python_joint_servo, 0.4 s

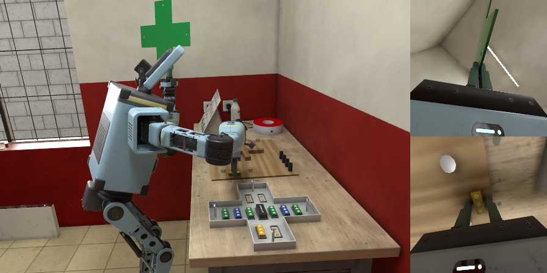R joints 105 68 -89 124 -96 87 79, 402 -314 28, 0 -1 -100, -39 -92 1, 34. L joints 53 -11 25 137 -58 24 132, 345 343 477, 7 3 100, -87 -49 8, 4. Torso joints 440. Base. Camera -249 -1416 635, 40 86 -32, 90 -43 -5
right.servo_j([1.834, 1.187, -1.546, 2.158, -1.674, 1.520, 1.378])
right.gripper.move(0.034)
left.servo_j([0.928, -0.186, 0.432, 2.398, -1.019, 0.416, 2.303])
left.gripper.move(0.004)
torso.move(0.440)
base.move(0.000, 0.000, 0.000)

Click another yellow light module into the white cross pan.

right.servo_j([1.835, 1.190, -1.545, 2.159, -1.672, 1.522, 1.376])
right.gripper.move(0.000)
left.servo_j([0.929, -0.179, 0.430, 2.398, -1.021, 0.414, 2.307])
left.gripper.move(0.000)
